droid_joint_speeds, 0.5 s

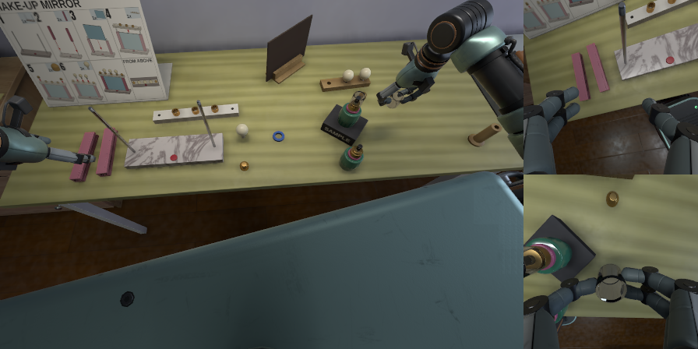R joints 6 65 107 60 -96 105, 454 -497 138, 14 -10 -98, -2 -99 10, 26, tips 0 -23 129, 12 20 131, -12 20 131. L joints 9 56 132 55 -98 95, 463 339 203, 43 -3 -90, -46 -87 -19, 82, tips 0 50 145, 12 -49 146, -12 -49 146. Torso joints 672. Base. Camera 111 -16 631, 40 -11 -91, -26 -97 0

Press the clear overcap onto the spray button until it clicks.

[-0.23, 0.06, 0.74, 0.06, -0.22, 0.20, 0.91, 0.000, -0.001, 0.002, 0.000, -0.002, -0.001, 0.000, 0.000, 0.000, 0.00, 0.00, 0.00, 0.00, 0.00, 0.00, 0.35, 0.000, 0.000, 0.000, 0.000, 0.000, 0.000, 0.000, 0.000, 0.000, 0.000, 0.000, 0.000, 0.000]
